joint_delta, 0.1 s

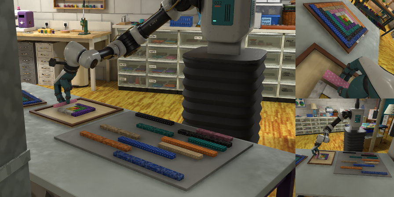R joints -1 52 90 27 -96 106, 336 -594 876, 5 18 -98, -28 -94 -19, 18, tips 15 29 124, 23 62 126, 6 63 125, -10 42 57, -22 41 53. Torso joints 399. Base. Camera 1583 350 1316, -88 -39 -27, -41 91 0

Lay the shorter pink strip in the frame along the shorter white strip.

R502503492528509502485t501507498i499496499m500497499r500500500l500500500 B500500500
